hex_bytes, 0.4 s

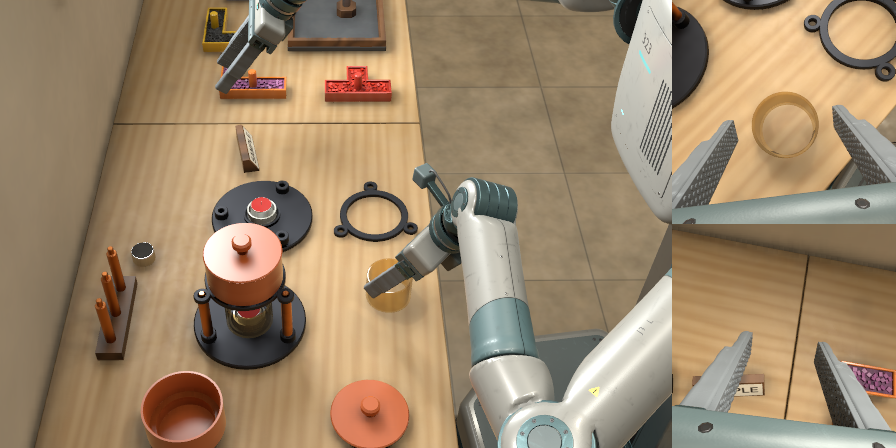R -195 981 1284, -58 82 -3, -5 0 100, 64. L 99 1047 878, -39 86 32, 64 0 77, 97. Base. Camera 1122, 1 73 68, 100 -1 0

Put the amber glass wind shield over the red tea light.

8008008008008008007FE79C7FE95F8008008003D0800800800
